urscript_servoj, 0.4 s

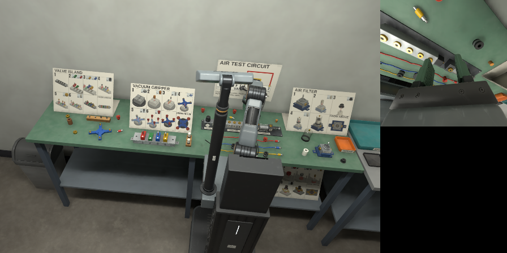R joints 8 40 79 0 60 -53, 595 -75 137, 0 0 -100, 70 -71 0, 46. Torso joints 532. Base. Camera -927 255 1323, 73 3 -68, 9 -99 5
servoj([0.1389, 0.7047, 1.3862, 0.0022, 1.0486, -0.9197])
rq_move(129)
set_torso([0.532])
set_base([0.000, 0.000, 0.0000])

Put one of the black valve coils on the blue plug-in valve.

servoj([0.2676, 0.9505, 1.0086, -0.0052, 1.1798, -0.6597])
set_base([0.000, 0.000, -0.0002])
